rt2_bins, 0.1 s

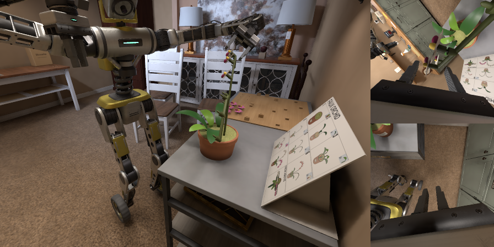R 304 -279 1165, 14 0 -99, 49 -87 7, 19. L 479 280 1173, 2 -84 -54, 73 38 -57, 65. Base. Camera 899 -433 1244, -63 62 -46, 70 71 0

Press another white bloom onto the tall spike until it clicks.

0 128 128 128 128 128 128 210 127 138 133 128 128 128 105 128 128 128
